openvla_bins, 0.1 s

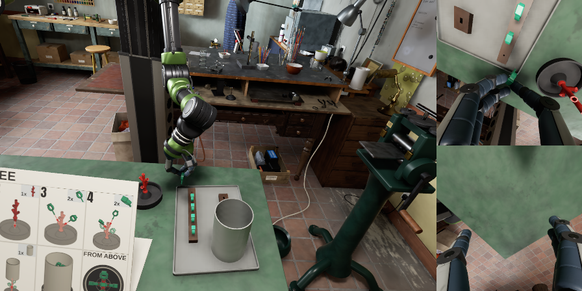R -777 -14 667, -9 83 55, -53 43 -73, 126, tips 0 -75 146, 12 74 147, -12 74 147. L -122 87 804, -2 70 71, -91 27 -30, 1, tips 0 10 145, 12 -11 147, -12 -5 145. Base. Camera 631, 9 -83 -56

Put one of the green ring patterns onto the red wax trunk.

128 128 128 128 128 128 255 128 128 128 128 128 128 128 128 128 113 125 130 111 134 135 0 128 128 128 128 128 128 128 128 128 128 128 128
